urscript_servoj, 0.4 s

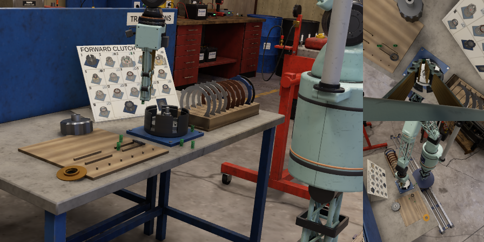R joints -29 39 123 0 16 1, 584 310 138, 2 1 -100, 47 -88 0, 10. Torso joints 241. Camera -522 1673 535, 55 -79 -27, -81 -59 8
servoj([-0.5095, 0.6882, 2.1552, 0.0011, 0.2775, 0.0156])
rq_move(240)
set_torso([0.241])

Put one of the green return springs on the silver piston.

servoj([-0.4768, 0.6260, 2.3429, -0.0237, 0.1759, -0.0156])
rq_move(255)
